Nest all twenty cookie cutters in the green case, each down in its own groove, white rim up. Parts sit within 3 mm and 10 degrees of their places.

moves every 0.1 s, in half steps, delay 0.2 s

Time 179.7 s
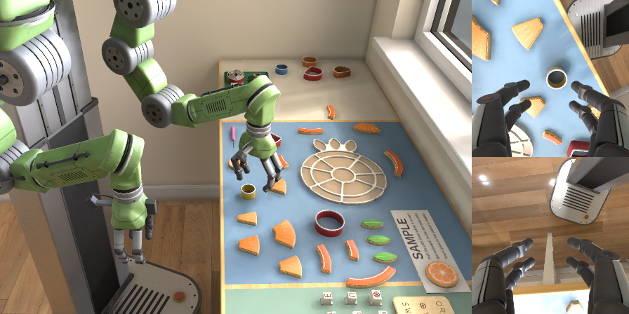C537 R449692418500600500505500600053t518466646i518535646m482535646r482465647e379653439 L516697483501600500418501557065t518540646i518459646m482460647r482541646e453662518

L496504501
hold
hold
hold
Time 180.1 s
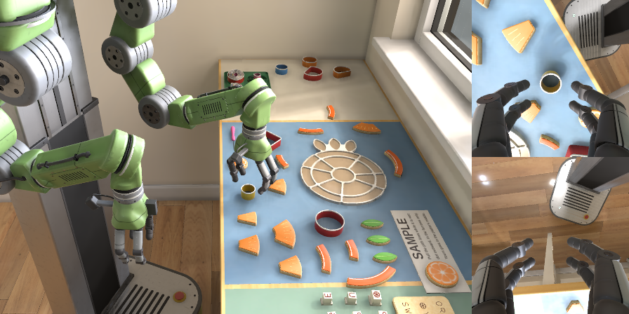C537 R450692418500600500505500600053t518466646i518535646m482535646r482465647e379653439 L515698483500600500419500558065t518540646i518459646m482460647r482541646e452663519

hold
hold
L502500502
hold
L500500502
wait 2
L499514504t500494500i500506500m500506500r500494500
L501528506t500489500i500511500m500511500r500489500e493510505
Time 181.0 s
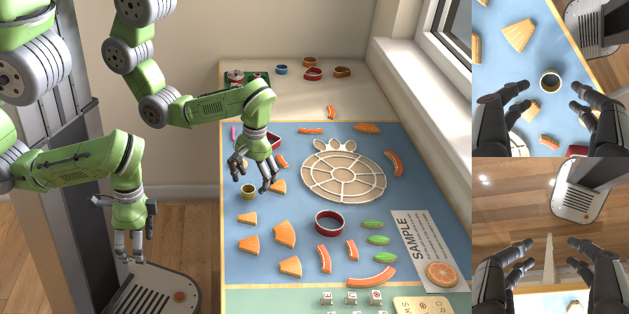C537 R450692418500600500505500600053t518466646i518535646m482535646r482465647e379653439 L515698484500600500419500558065t518540646i518459646m482460647r482541646e452663519

L501526504t500488500i500512500m500512500r500488500e493506505
L500514502t500489500i500512500m500512500r500488500e495500503
Lt500499500i500503500m500503500r500497500
Lt500499500i500503500m500503500r500497500
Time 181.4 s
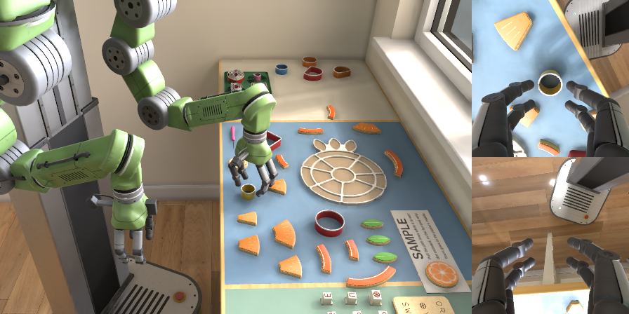C537 R450692418500600500505500600053t518466646i518535646m482535646r482465647e379653439 L515703484500600500419500558043t518529646i518470646m482470647r482530646e451665519

Lt500497500i500504500m500503500r500497500
Lt500498500i500503500r500497500
hold
Lt500498499i500503499m500503499r500498499
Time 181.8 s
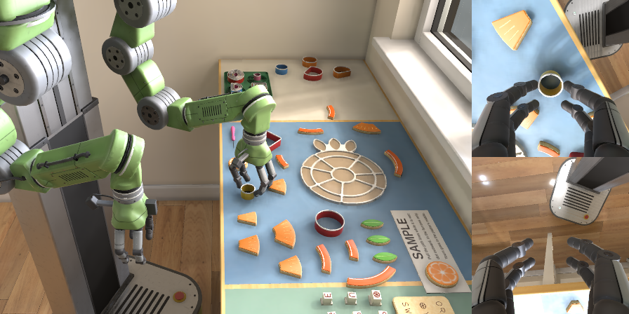C537 R450692418500600500505500600053t518466646i518535646m482535646r482465647e379653439 L515703484500600500419500558036t518526646i518474647m482475647r482525646e451664519

hold
Lt500498500r500499500
L498496500
L498490500t500498500
L500476500
L500464500
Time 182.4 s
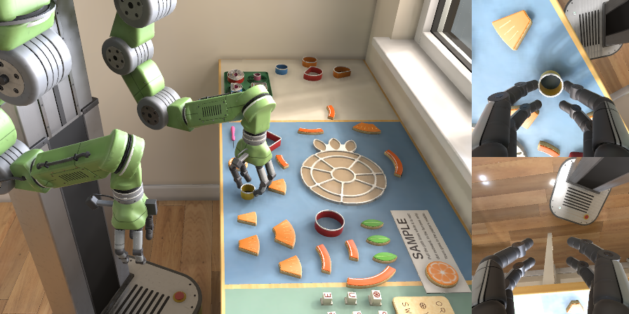C537 R450692418500600500505500600053t518466646i518535646m482535646r482465647e379653439 L515702484500600500419500558035t518526647i518474646m482478646r482523646e451664519

L500460502
L500464502
L500476500
L498486500
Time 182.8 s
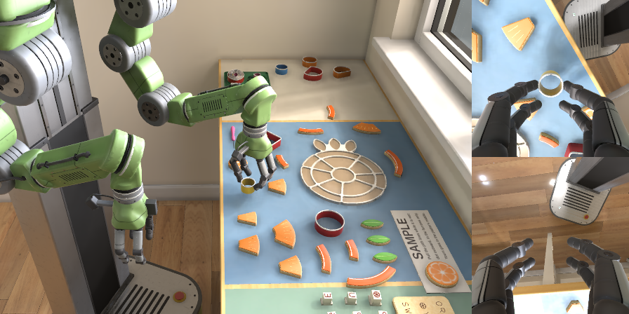C537 R450692418500600500505500600053t518466646i518535646m482535646r482465647e379653439 L515695485500600500419500558035t518526647i518474646m482478646r482523646e452659519

Le495470503
L500498500
hold
hold
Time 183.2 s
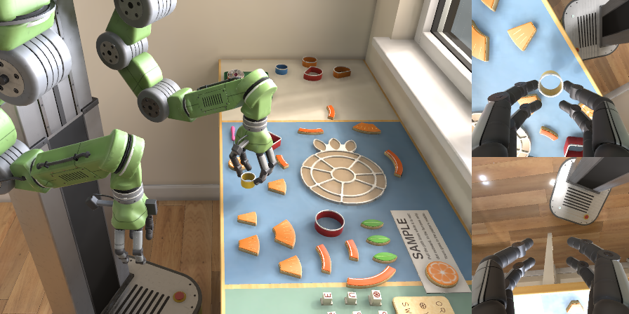C537 R450692418500600500505500600053t518466646i518535646m482535646r482465647e379653439 L515693484500600500419500558035t518526647i518474646m482478646r482523646e452658519

B500501500
B501506500
B504516500
B507528500
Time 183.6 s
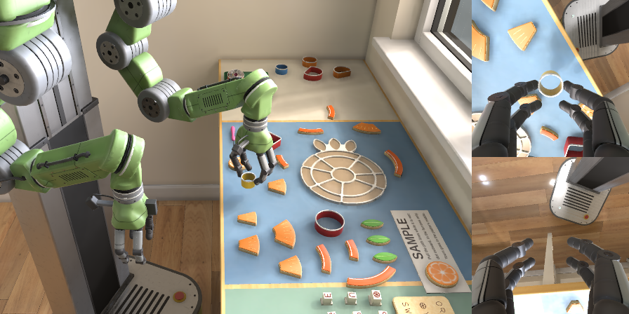C537 R450692418500600500505500600053t518466646i518535646m482535646r482465647e380653439 L515693484500600500419500558035t518526647i518474646m482478646r482523646e452658520

B509539500
L506502510 B511548500
B512555500
B514560499
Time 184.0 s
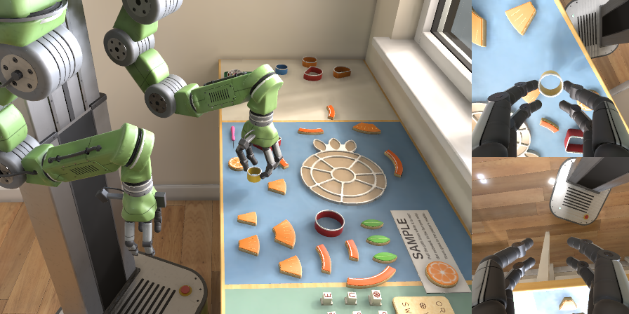C537 R457692428500600500505500600053t518466646i518535646m482535646r482465647e389653451 L522693495500600500419500558035t518526647i518474646m482478646r482523646e461658532

B514563499
B515563499
B514561500
B513558500
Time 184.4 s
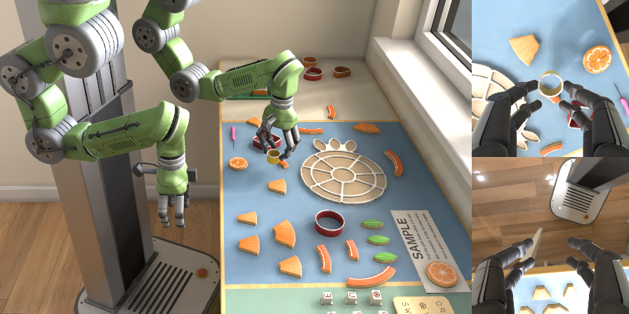C537 R472692450500600500505500600053t518466646i518535646m482535646r482465647e404653474 L537693517500600500419500558035t518526647i518474646m482478646r482523646e476658554

B512552500
B510544500
B508535500
B505524500
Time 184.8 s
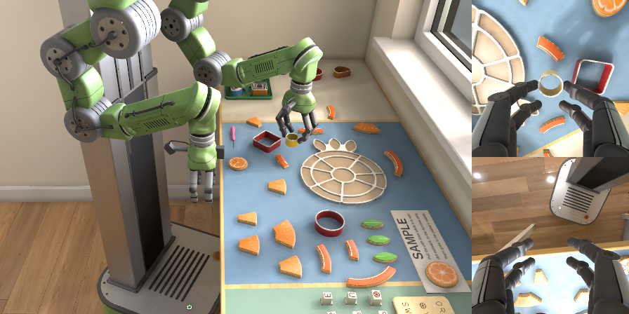C537 R486692471500600499505501600053t518466646i518535646m482535646r482465647e417653493 L552693537500600500419500558035t518526647i518474646m482478646r482523646e490658573

B503512500
hold
hold
hold
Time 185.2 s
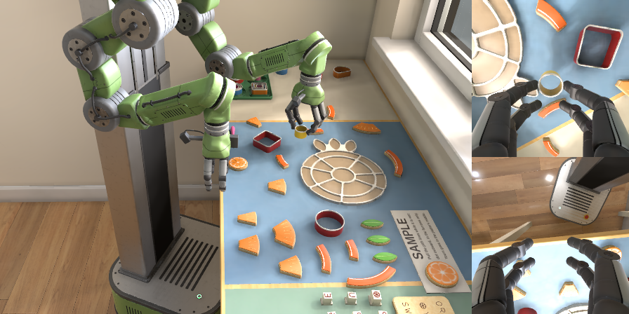C537 R491692478500600499505501600053t518466646i518535646m482535646r482465647e421653498 L557693544500600500419500558035t518526647i518474646m482478646r482523646e494658578

L500500502
hold
hold
hold
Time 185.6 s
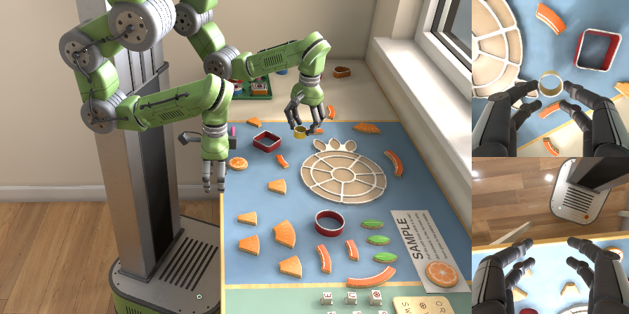C537 R491692477500600500505500600053t518466646i518535646m482535646r482465647e421653498 L556693543500600500419500558035t518526647i518474646m482478646r482523646e493658578

hold
L500498498
L511498496
L528500496e521494488
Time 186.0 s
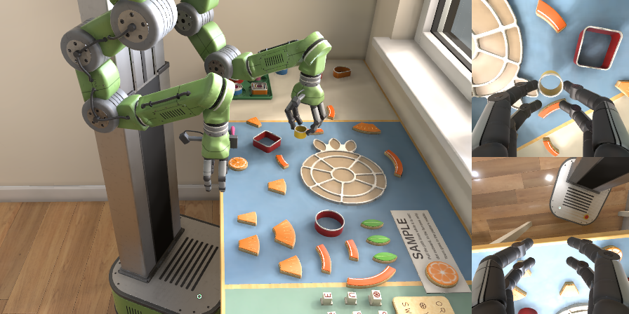C537 R491692477500600500505500600053t518466646i518535646m482535646r482465647e421653498 L556693544500600500419500558035t518526647i518474646m482478646r482523646e494658578

Re500500500 L551500491500502500500e539484482
L572498490
L592498501500502500500
L602500519
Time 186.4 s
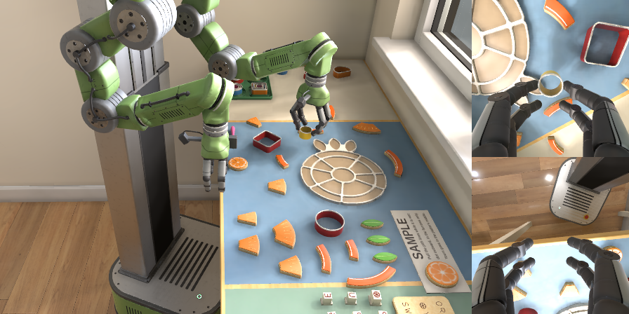C537 R491692477500600500505500600053t518466646i518535646m482535646r482465647e421653498 L564693542500600500419500559035t518526647i518474646m482478646r482523646e502655574

L596498557498504498500
L579498594
L552498621
L531498632500502498500
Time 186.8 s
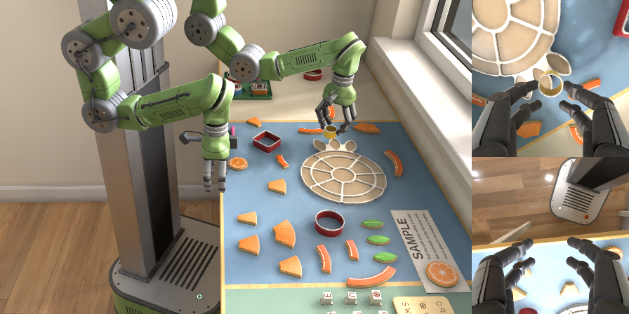C537 R491692477500600500505500600053t518466646i518535646m482535646r482465647e421653498 L584693549499600500420500561035t518526647i518474646m482478646r482523646e516653573

L516498637
L506500637502504498500
L495500636
L487500637
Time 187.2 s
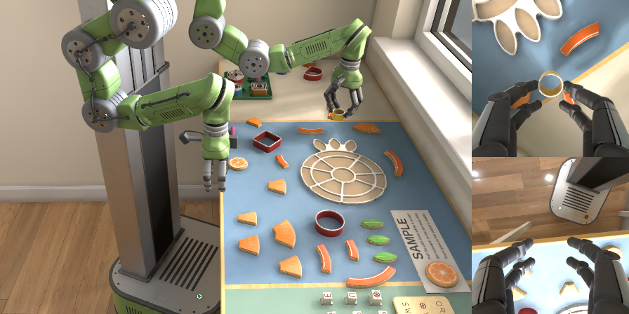C537 R491692477500600500505500600053t518466646i518535646m482535646r482465647e421653498 L591692577500600499421500561035t518526647i518474646m482478646r482523646e517652580

L477498634502502500500
L467498634502504500500
L458500630
L447500625502502498500
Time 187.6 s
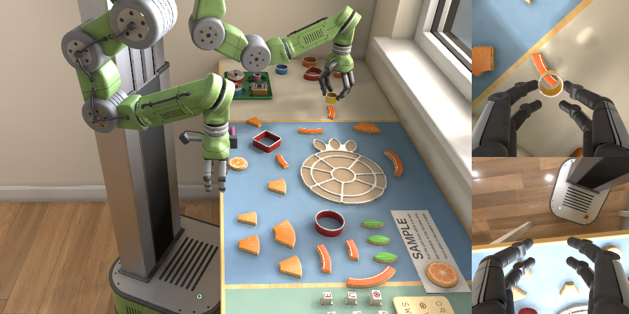C537 R491692477500600500505500600053t518466646i518535646m482535646r482465647e421653498 L588693605500600499422500563035t518526647i518474646m482478646r482523646e516651588

L433500620
L419498611502502500500
L404498595502504500500
L390500577
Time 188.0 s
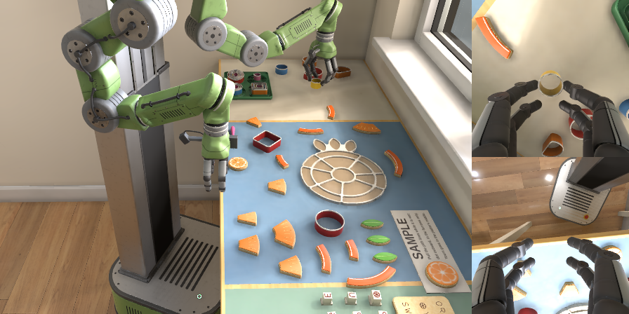C537 R491692477500600500505500600053t518466646i518535646m482535646r482465647e421653498 L576693631501600499423501564035t518526647i518474646m482478646r482523646e511651594

L384498560
L385498543502502502500
L394500531
L405500521502502502500
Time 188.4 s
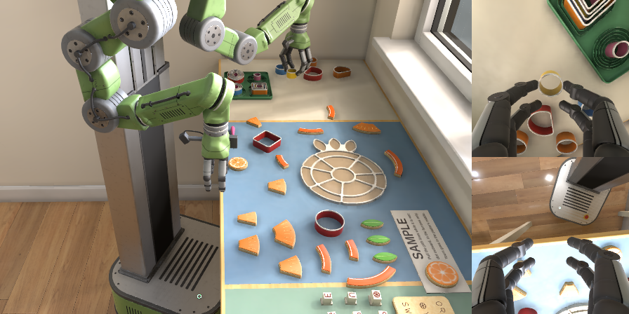C537 R491692477500600500505500600053t518466646i518535646m482535646r482465647e421653498 L554692646501600500424501566035t518526647i518474646m482478646r482523646e501651592

L420500517502504502500
L434500511
L449500509500502502500
L464498506500502500500
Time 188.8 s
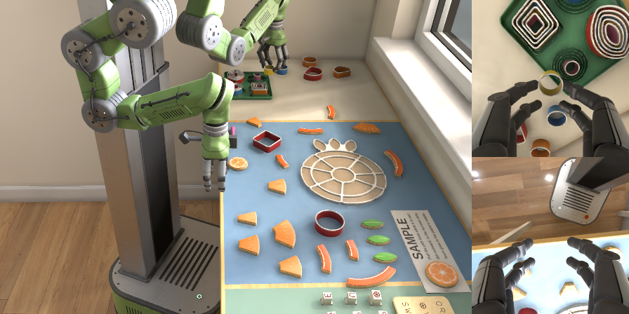C537 R491692477500600500505500600053t518466646i518535646m482535646r482465647e421653498 L535693651501600500426500567035t518526647i518474646m482478646r482523646e494650588

L477502503
L485504501
L492506500
L496504499
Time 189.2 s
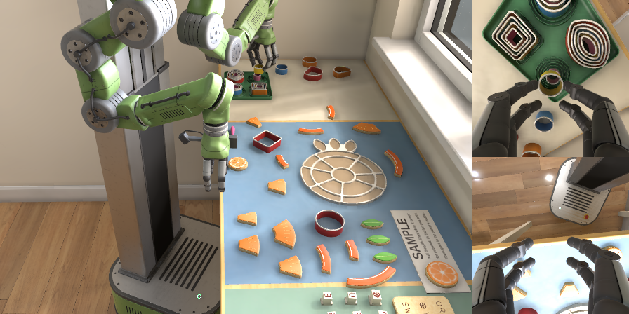C537 R491692477500600500505500600053t518466646i518535646m482535646r482465647e421653498 L528693652501600500427501568035t518526647i518474646m482478646r482523646e493650586

L498502500
hold
hold
L500500498
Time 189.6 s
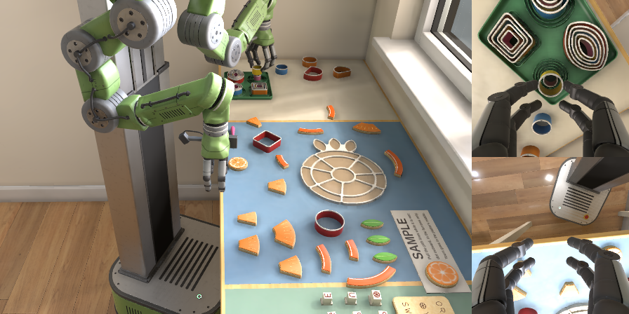C537 R491692477500600500505500600053t518466646i518535646m482535646r482465647e421653498 L527694652501600500427500568035t518526647i518474646m482478646r482523646e493650586

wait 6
L498498498
hold
hold
hold
L500500500
hold
hold
hold
L502500500502502502500
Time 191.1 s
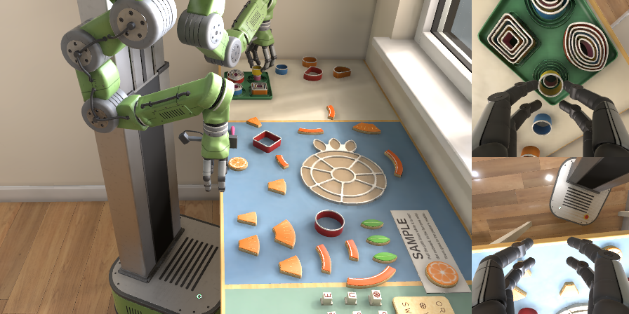C537 R491692477500600500505500600053t518466646i518535646m482535646r482465647e421653498 L527694652501600500427500568035t518526647i518474646m482478646r482523646e493650586

L503502503
L503510503502500502500
L502516500
L500522500
L500524500
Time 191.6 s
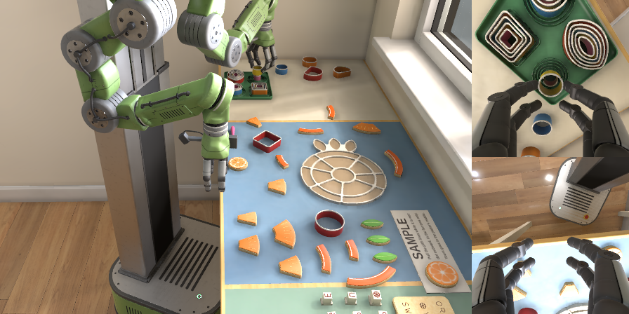C537 R491692477500600500505500600053t518466646i518535646m482535646r482465647e421653498 L528695653499600501427499568035t518526647i518474646m482478646r482523646e493651586

L500520500
L500514500
L498510498
L498506498
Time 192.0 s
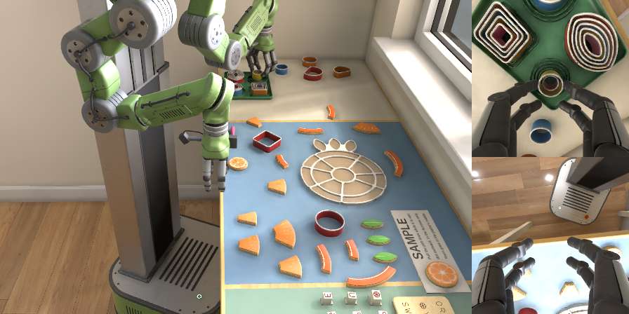C537 R491692477500600500505500600053t518466646i518535646m482535646r482465647e421653498 L528700653499600501427499568035t518526647i518474646m482478646r482523646e493654586

hold
L500500500
hold
hold
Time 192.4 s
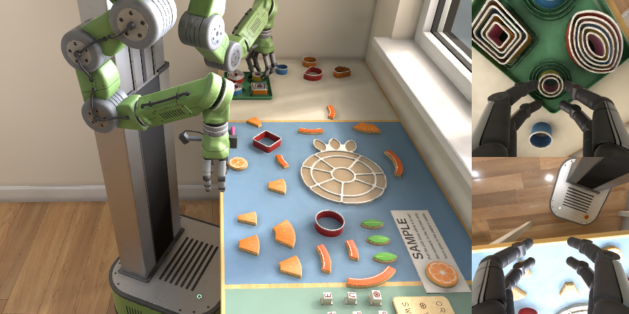C537 R491692477500600500505500600053t518466646i518535646m482535646r482465647e421653498 L528701653499600501427499568035t518526647i518474646m482478646r482523646e493654586

L500502500i500502500
Lt500499500i500501500
L500502500t500501500i500499500m500499500r500501500
Lt500502500i500499500m500498500r500502500
L498498498t500503500i500498500m500497500r500503500
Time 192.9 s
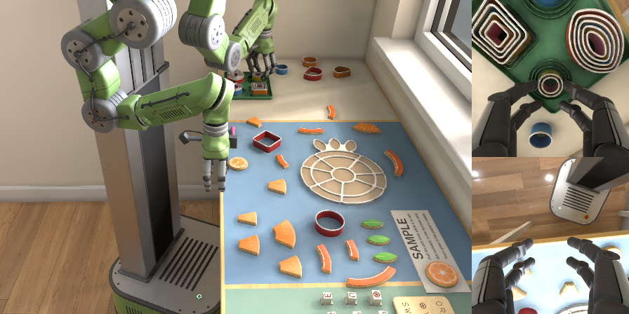C537 R491692477500600500505500600053t518466646i518535646m482535646r482465647e421653498 L528702653499600501427499568036t518526647i518474647m482478646r482523646e493654586

L498494498t500503500i500497500m500497500r500503500
L500482500t500505500i500494500m500492500r500507500
L502470500t500510500i500489500m500487501r500512501
L507470506500502500500i500491500m500488501r500511501
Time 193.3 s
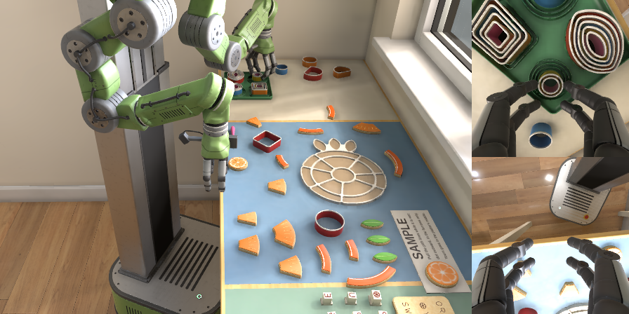C537 R491692477500600500505500600053t518466646i518535646m482535646r482465647e421653498 L528701653499600501427499568042t518529647i518471647m482475646r482526646e493654586

L516476512500504500500r500508500
L532484524498506500500m500496500
L543490535498508500500
L558494544500508500500
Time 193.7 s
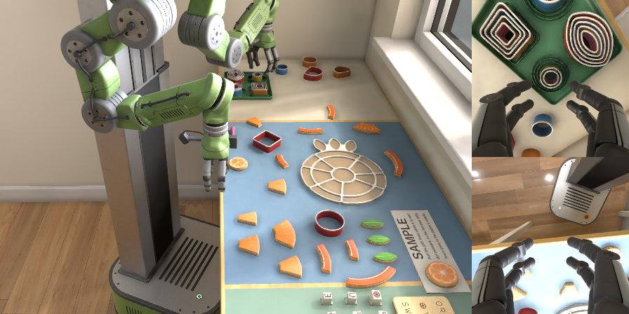C537 R491692477500600500505500600053t518466646i518535646m482535646r482465647e421653498 L530695655499600501428499570060t518538647i518462647m482463647r482538647e495651590

L565498550500508500500
L561502547500508498500
L550508540500508498500
L535514526500506498500
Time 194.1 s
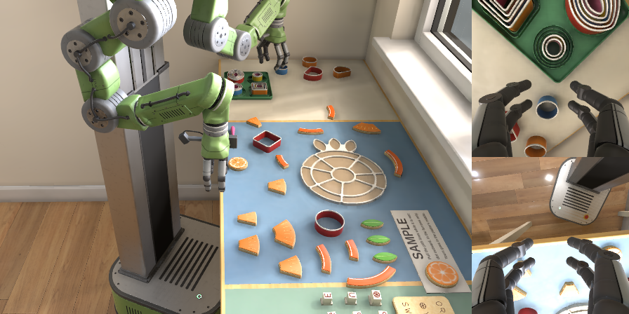C537 R491692477500600500505500600053t518466646i518535646m482535646r482465647e421653498 L543695664499600500433499574061t518539647i518462647m482461647r482539647e504649602

L523514518500504498500
L510510509
L503506503
L500502498
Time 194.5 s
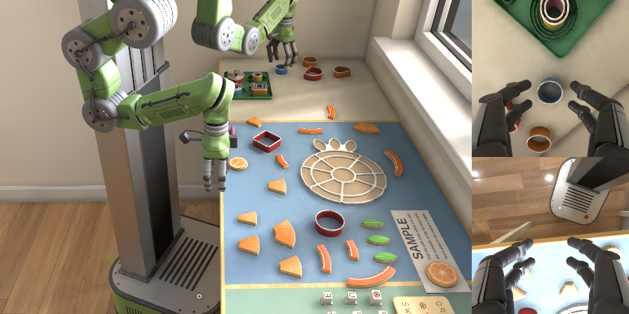C537 R491692477500600500505500600053t518466646i518535646m482535646r482465647e421653498 L550697670499600499436500577061t518539647i518462647m482461647r482539647e508649608

hold
hold
hold
L500512500500502498500t500494500i500506500m500506500r500494500e500518500
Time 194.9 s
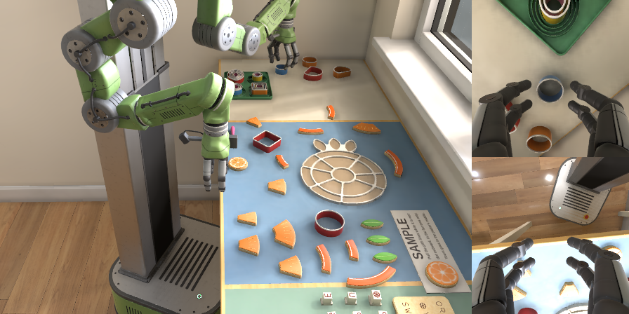C537 R491692477500600500505500600053t518466646i518535646m482535646r482465647e421653498 L550698670499600500436500577061t518539647i518462647m482461647r482539647e508650607

L500526500t500489500i500511500m500511500r500489500e498524498
L498524500t500488500i500512500m500512500r500488500e498518498
L498510500t500499500i500502500m500502500r500498500e498506498
Lt500496499i500505499m500505499r500495499e498502498
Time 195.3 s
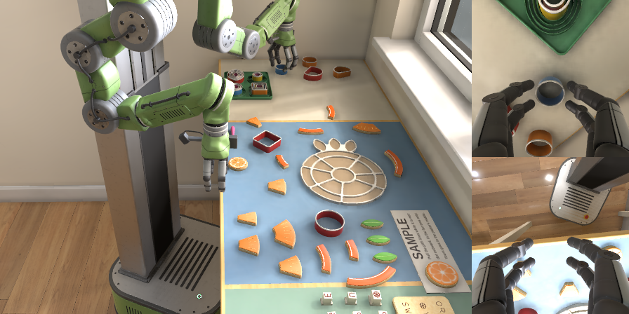C537 R491692477500600500505500600053t518466646i518535646m482535646r482465647e421654498 L550702670500600500436500577042t518529647i518471647m482470647r482530647e508653607

L498500498t500497500i500503500m500503500r500498500
Lt500495500i500505500m500505500r500495500
Lt500499500i500501500m500502500r500499500
Lt500498499i500503499m500504499r500497499
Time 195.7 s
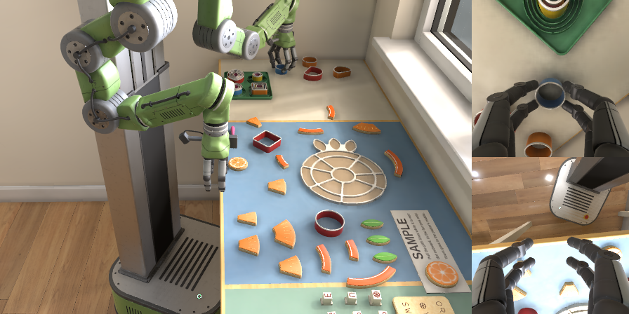C537 R491692477500600500505500600053t518466646i518535646m482535646r482465647e421654498 L550703670500600500436500577035t518526647i518474647m482474647r482526647e508653607

L500498498
L500494498m500503499
L500488500
L498476500
L497464497
L488462489500502500500
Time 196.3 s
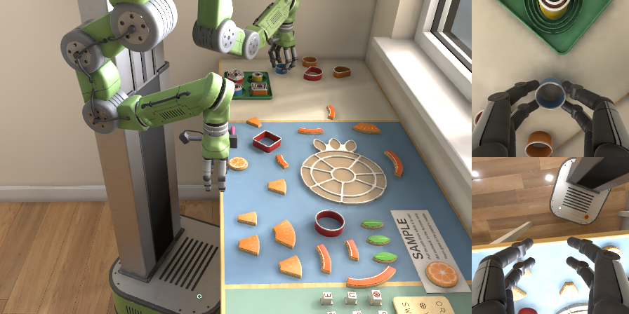C537 R491692477500600500505500600053t518466646i518535646m482535646r482465647e421654498 L550701670500600500436500577035t518525646i518475646m482475646r482526646e508652608

L478468481500504500500
L459476466500506500500
L443484454500506500500
L432490446500506500500
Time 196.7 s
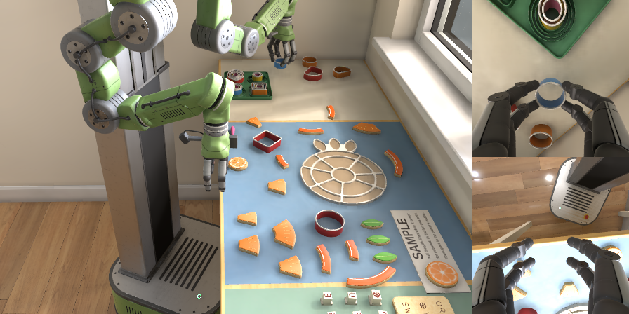C537 R491692477500600500505500600053t518466646i518535646m482535646r482465647e421654498 L547694668501600500438500578035t518525646i518475646m482475646r482526646e505650604

L429494441500508502500
L436498446500508502500
L448500457500508502500
L462502469498508502500
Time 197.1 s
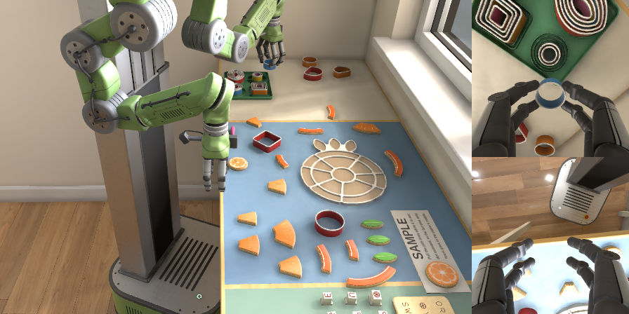C537 R491692477500600500505500600053t518466646i518535646m482535646r482465647e421654498 L533692656501600501442500582035t518525646i518475646m482475646r482526646e495651590

L472502477498508502500
L481504485
L488506489500504500500
L494506492
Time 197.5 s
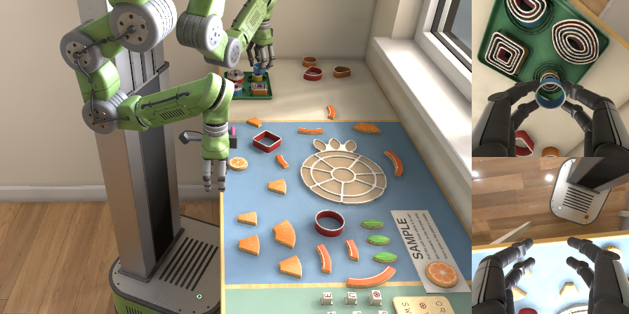C537 R491692477500600500505500600053t518466646i518535646m482535646r482465647e421654498 L526692650500600500447500585035t518525646i518475646m482475646r482526646e491651584

L497504497
L498502500500500502500
hold
hold
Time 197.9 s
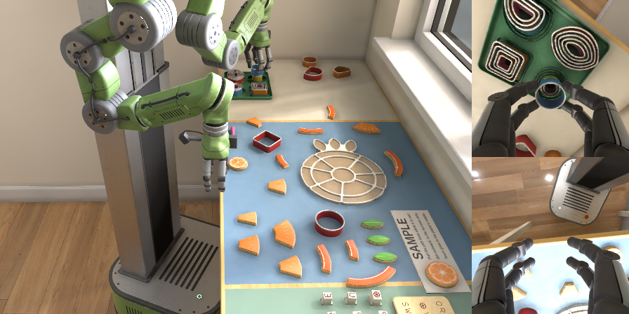C537 R491692477500600500505500600053t518466646i518535646m482535646r482465647e421654498 L524694649500600500448500585035t518525646i518475646m482475646r482526646e491651583

hold
hold
L500508498
L502518498
L502524498
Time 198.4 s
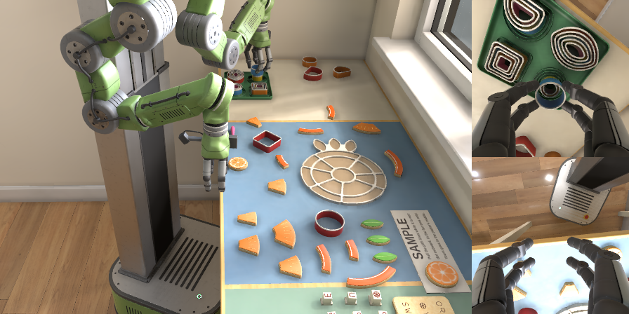C537 R491692477500600500505500600053t518466646i518535646m482535646r482465647e421654498 L524694649500600500448500585035t518525646i518475646m482475646r482526646e491651583

L500524500
L500520500
L498516500
L500510498
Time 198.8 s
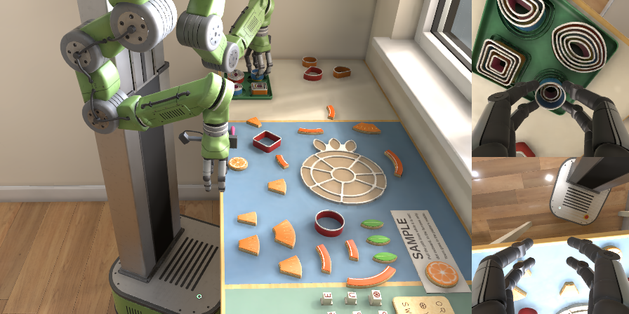C537 R491692477500600500505500600053t518466646i518535646m482535646r482465647e421654498 L525699649500600500448500585035t518525646i518475646m482475646r482526646e491654583

L500506498
hold
hold
hold
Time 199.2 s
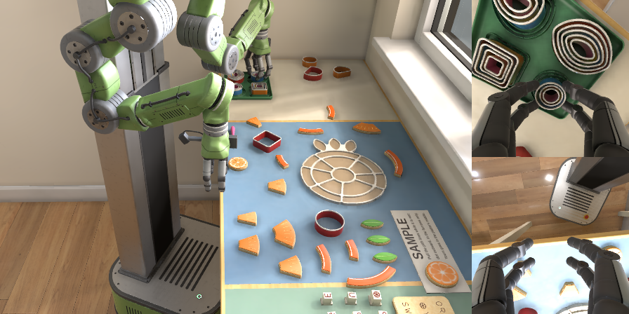C537 R491692477500600500505500600053t518466646i518535646m482535646r482465647e421654498 L525701649500600500448500585035t518525646i518475646m482475646r482526646e491655582

L498502500t500499500i500501500m500501500r500499500
L498504500t500499500i500501500m500501500r500499500
Lt500501500i500499500m500499500r500501500
Lt500502500i500498500m500498500r500502500
L500498498t500503500i500497500m500497500r500503500
L500494498t500503500i500497500m500497500r500503500
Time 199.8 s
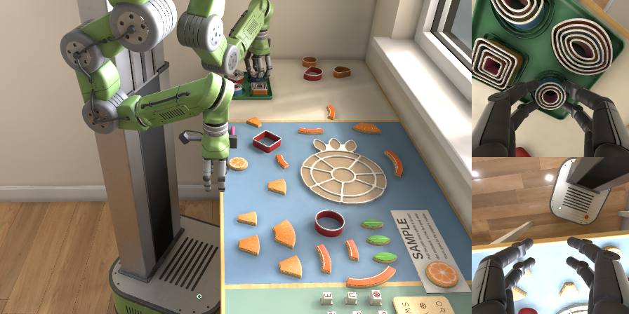C537 R491692477500600500505500600053t518466646i518535646m482535646r482465647e421654498 L525701649500600500448500585036t518526646i518474646m482474646r482527646e491655582

L500482500t500508500i500491500m500491500r500508500
L502470500t500513500i500486500m500487500r500513500
L509470506500492498500t500514500i500485500m500485500r500514500
L520478513500484498500m500490500
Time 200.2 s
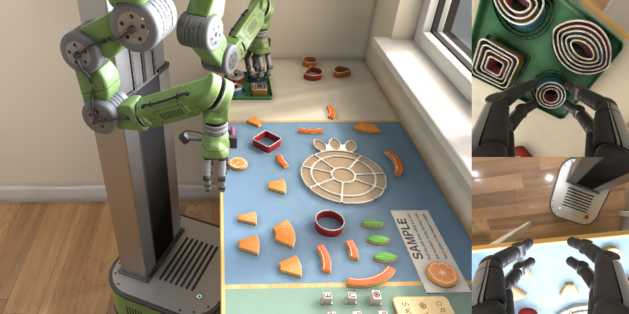C537 R491692477500600500505500600053t518466646i518535646m482535646r482465647e421654498 L525699649500600500448500585049t518533646i518468647m482468647r482533646e491654583

L537486525502476500500
L553490537502468500500
L569496549502464498500t500501500e542498559
L579498557502464498500
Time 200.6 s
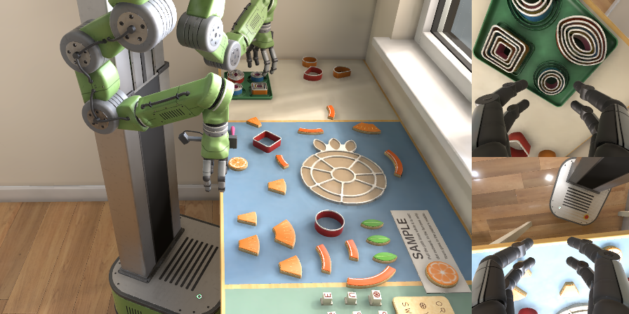C537 R491692477500600500505500600053t518466646i518535646m482535646r482465647e421654498 L530695653500600501437499578073t518544646i518456647m482456647r482544646e495653590

L589498561504464499500
L596498565505464497500
L598498566505464497500
L597498567505464497500
